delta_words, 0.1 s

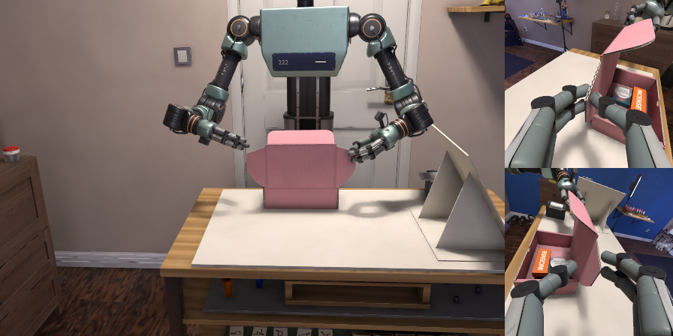R -44 380 1371, 88 31 -35, -25 -34 -91, 30, tips 0 -24 145, 12 23 146, -12 23 147. L 281 409 1318, -88 38 -29, -32 0 95, 0, tips 0 8 144, 12 -5 146, -12 -7 146. Base. Camera 592, -1 32 95, 100 3 0

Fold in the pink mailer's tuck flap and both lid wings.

R left 6 down 11 near 9 tipaway 13 cw 3 tipright 2 close 1t500500500i500500500m500500500 L right 0 tipaway 0t500477487i500516492m500518491 B500500500
